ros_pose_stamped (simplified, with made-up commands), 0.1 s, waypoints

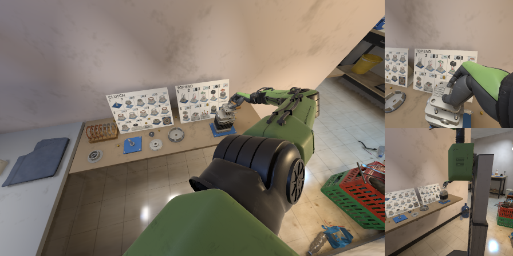R 311 -673 257, 38 46 -80, 80 -60 3, 10, tips 16 30 124, 15 66 125, 7 45 62, -10 43 56. Base. Head -49 54. Camera 99 -55 849, 38 -44 -81, -75 -66 0
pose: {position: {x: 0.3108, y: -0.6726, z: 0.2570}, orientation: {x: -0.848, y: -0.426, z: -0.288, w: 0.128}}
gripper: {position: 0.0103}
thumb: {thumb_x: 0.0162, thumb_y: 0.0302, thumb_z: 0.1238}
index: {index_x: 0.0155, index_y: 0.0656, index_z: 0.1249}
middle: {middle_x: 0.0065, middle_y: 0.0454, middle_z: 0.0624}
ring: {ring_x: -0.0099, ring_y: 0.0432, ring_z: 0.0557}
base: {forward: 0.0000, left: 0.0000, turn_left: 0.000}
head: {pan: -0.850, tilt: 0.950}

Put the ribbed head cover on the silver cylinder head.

pose: {position: {x: 0.3080, y: -0.6713, z: 0.2557}, orientation: {x: -0.848, y: -0.427, z: -0.286, w: 0.128}}
gripper: {position: 0.0000}
thumb: {thumb_x: 0.0173, thumb_y: 0.0461, thumb_z: 0.1189}
index: {index_x: 0.0180, index_y: 0.0487, index_z: 0.1197}
middle: {middle_x: 0.0065, middle_y: 0.0450, middle_z: 0.0628}
base: {forward: -0.0001, left: 0.0000, turn_left: 0.000}
head: {pan: -0.848, tilt: 0.950}
